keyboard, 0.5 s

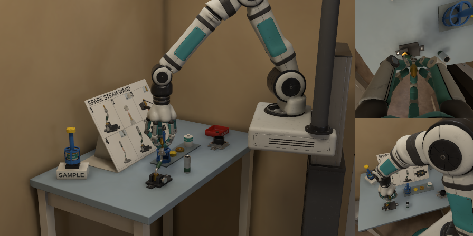R -51 665 1776, 0 100 0, 99 0 -13, 24, tips 0 -20 146, 18 -6 146, 11 16 147, -12 16 147, -19 -6 147. Base. Camera 814, 0 31 95, 100 -1 0

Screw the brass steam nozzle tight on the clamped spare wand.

> x9 thumb 0 4 1 index -4 0 1 middle -2 -3 0 ring 3 -3 0 little 4 2 0
